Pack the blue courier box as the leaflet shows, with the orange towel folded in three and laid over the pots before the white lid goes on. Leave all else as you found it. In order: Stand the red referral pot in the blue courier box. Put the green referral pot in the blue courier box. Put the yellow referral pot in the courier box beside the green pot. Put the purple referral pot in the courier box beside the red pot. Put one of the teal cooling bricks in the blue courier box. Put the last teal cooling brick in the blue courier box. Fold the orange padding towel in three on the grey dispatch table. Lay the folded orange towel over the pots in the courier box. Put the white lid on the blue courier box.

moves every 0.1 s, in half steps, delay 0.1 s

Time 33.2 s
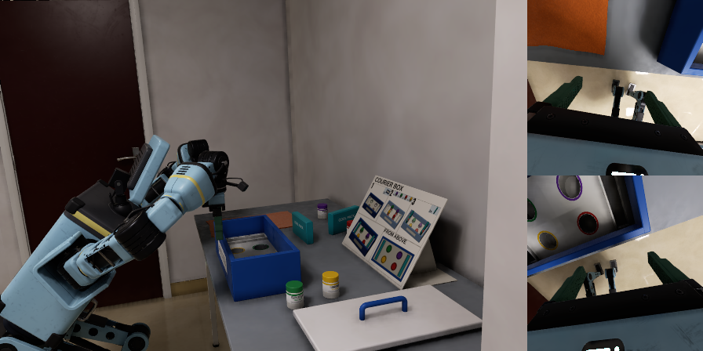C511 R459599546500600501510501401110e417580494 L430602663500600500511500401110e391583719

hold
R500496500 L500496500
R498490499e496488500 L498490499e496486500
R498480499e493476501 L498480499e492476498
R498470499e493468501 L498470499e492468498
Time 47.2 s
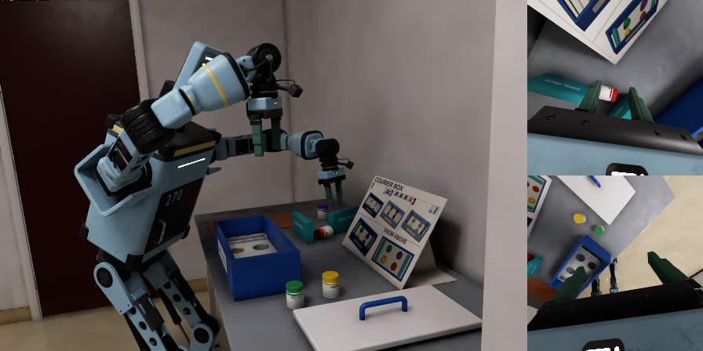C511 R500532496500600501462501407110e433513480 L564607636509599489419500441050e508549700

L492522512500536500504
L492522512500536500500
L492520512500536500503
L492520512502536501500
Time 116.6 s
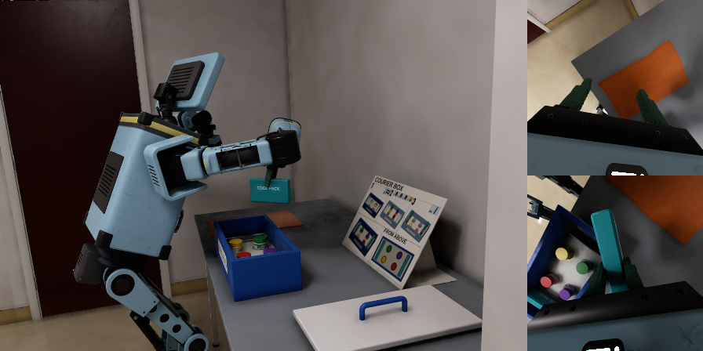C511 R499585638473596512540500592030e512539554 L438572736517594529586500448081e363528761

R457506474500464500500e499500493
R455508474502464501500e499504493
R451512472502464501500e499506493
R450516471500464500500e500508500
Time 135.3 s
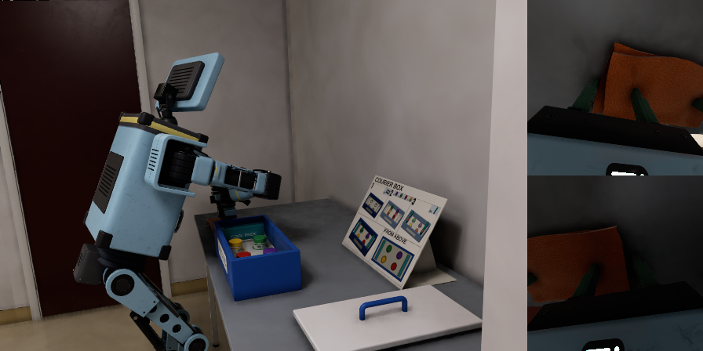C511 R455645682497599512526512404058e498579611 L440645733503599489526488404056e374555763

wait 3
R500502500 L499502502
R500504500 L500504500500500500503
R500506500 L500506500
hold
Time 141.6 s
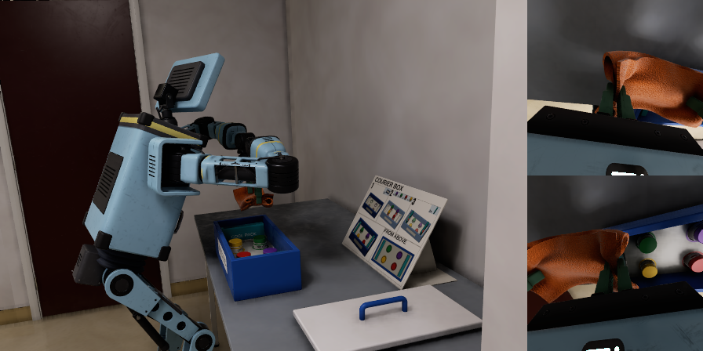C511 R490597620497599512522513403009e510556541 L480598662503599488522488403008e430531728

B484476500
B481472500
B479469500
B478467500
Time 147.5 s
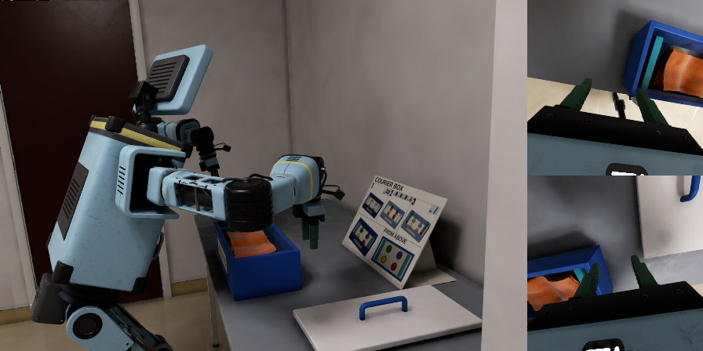C511 R530604518498600506522506403055e487553452 L448584654526597502522496403080e371528699

R574520431495500497500 L452450579507500490500
R573526433495500497500 L453452577506500492500
R568530440 L461460566505500494500
R562532446496500498500 L472470549504500495500
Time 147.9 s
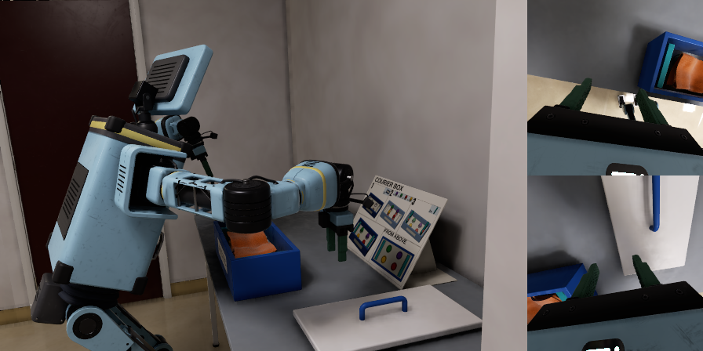C511 R546608503499600503522504403060e488555452 L438574671532594506522499402080e351534700

R559536449 L485482526
R557540448496500498500
R556542449496500498500
R554542453e518508522
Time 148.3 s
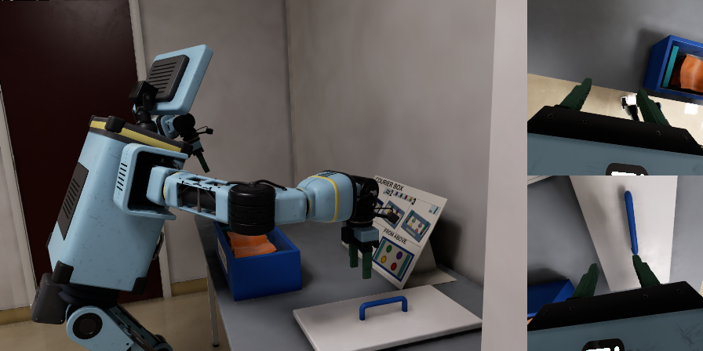C511 R558617492499600501522501402060e490557455 L436572674533594507522500402080e347535699

R547538459
R539530466496500498500
R520520481
R507508495
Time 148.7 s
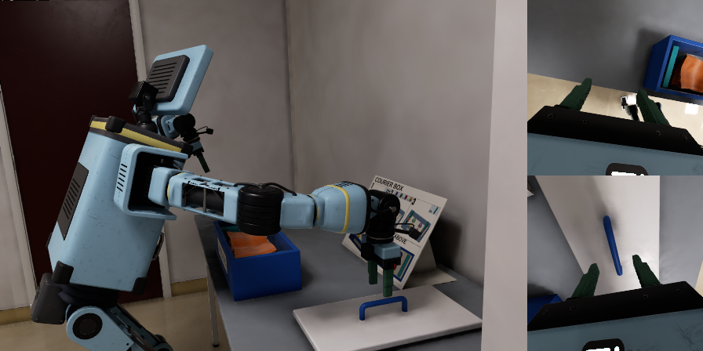C511 R566623484500600500522500402060e494559460 L436572674533594507522500402080e348536699

hold
hold
hold
hold
R505514503
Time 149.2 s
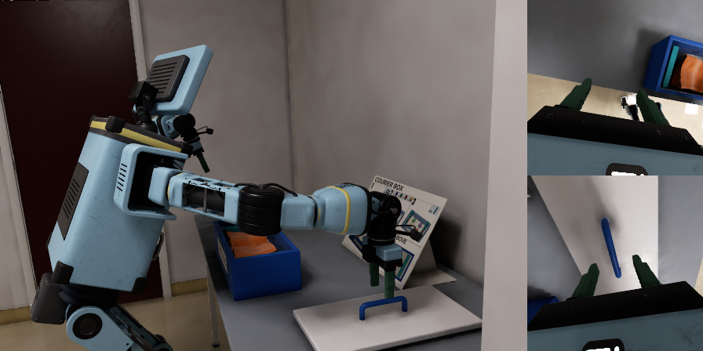C511 R566623485500600500522500402060e494559460 L436572674533594507522500402080e348535699

R508530506501502498488
R507542508
R505544504500500500488
R502540501
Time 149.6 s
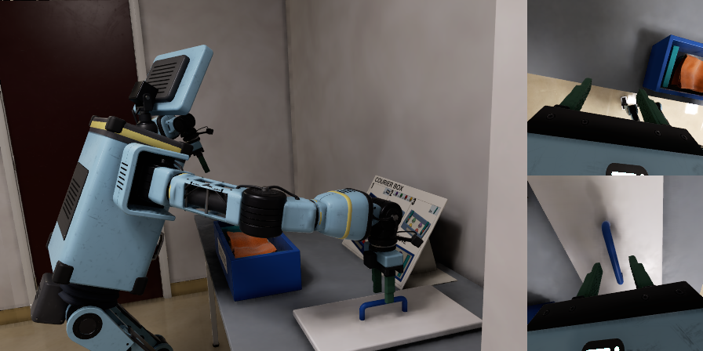C511 R567631486500600500521500402040e495562463 L436572674533594507522500402080e348535699

R501532498
R500518500
hold
R500500500
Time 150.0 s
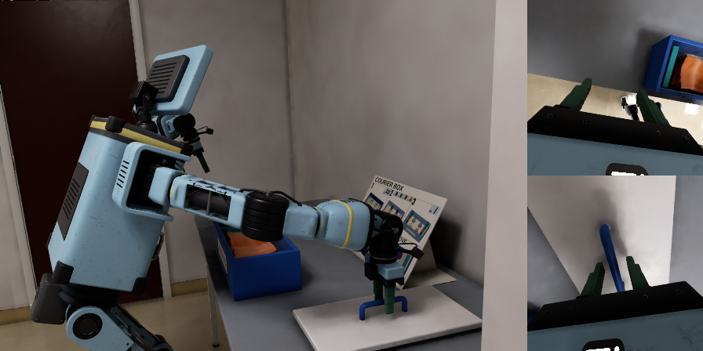C511 R568636486500600500521500402040e496564464 L436572674533594507522500402080e348535699

hold
hold
R500500500500500500460
hold
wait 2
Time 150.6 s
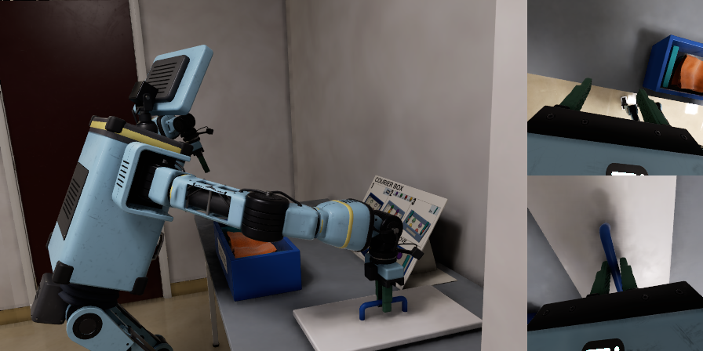C511 R568636486500600500521500402013e496564464 L436572674533594507522500402080e348535699

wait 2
R500484500
R500458500
R502424501
R500400500
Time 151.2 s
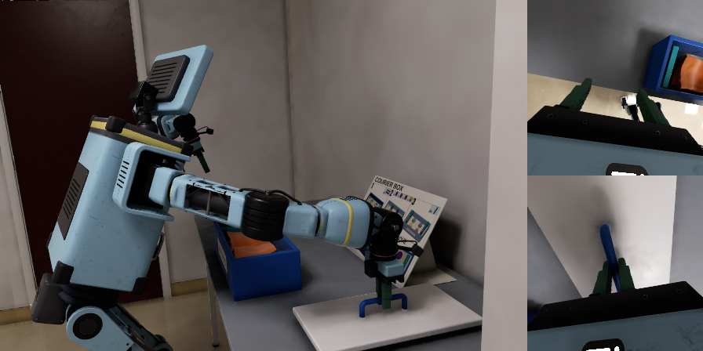C511 R568630486500600500522500402013e495561462 L436572674533594507522500402080e348536699

R500388500e496464489
R499388502e499462493
R492396512500498500500
R479412525500492500500
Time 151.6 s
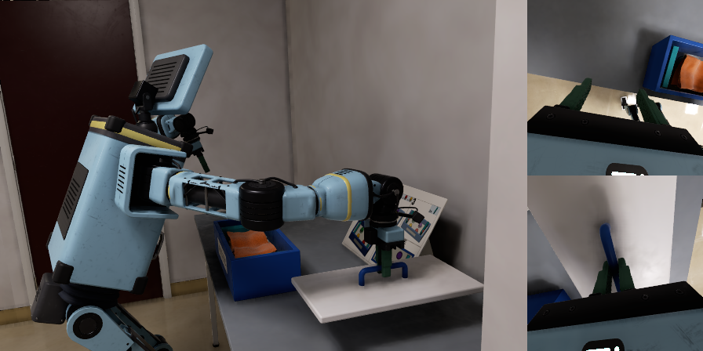C511 R567607486500600500522500402013e495554460 L436572674533594507522500402080e348536699

R466432541501482498500
R453460555500472500500
R442480568500466500500
R436492576502464501500
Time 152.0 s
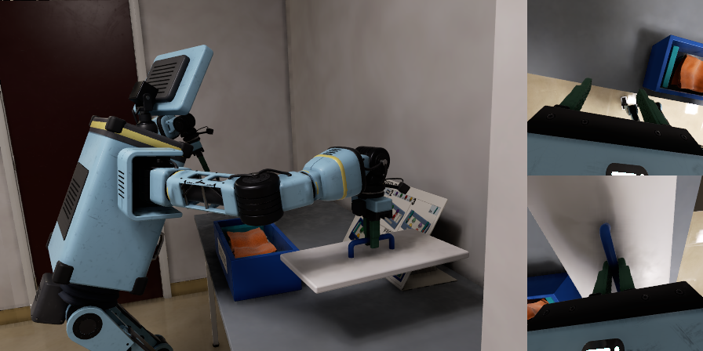C511 R557595498501600500540499408013e493552458 L436572674533594507522500402080e348536699

R433496578501464503500
R430498579501464503500e503498504
R429498581502462501500e505496507
R431498582502462501500e511498514
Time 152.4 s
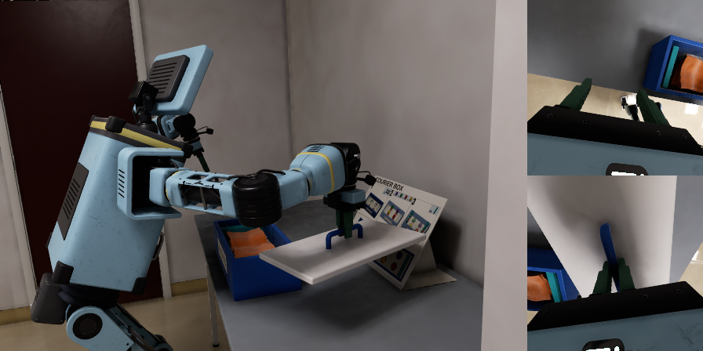C511 R545594513500600500561500421013e493552458 L436572674533594507522500402080e348535699

R432500580499464502500e516502521
R432498580499464502500e519504525
R432498580502464501500e524504534
R432498580502464501500e525504539
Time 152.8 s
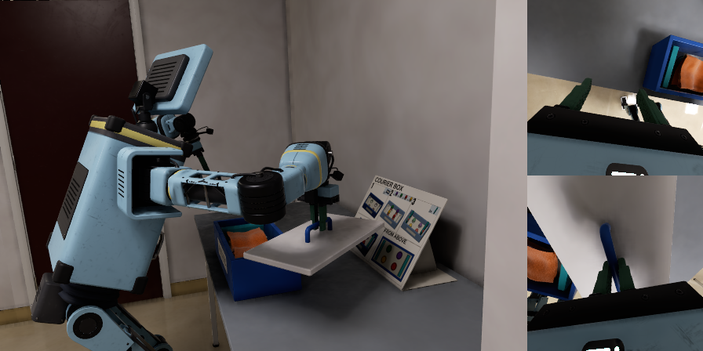C511 R530594530500600500580500441013e497553463 L436572674533594507522500402080e348535699

R430496579500462500500e528504547
R430496579500462500500e530502553
R433498578501464503500e530504557
R433498578501464503500e530504566
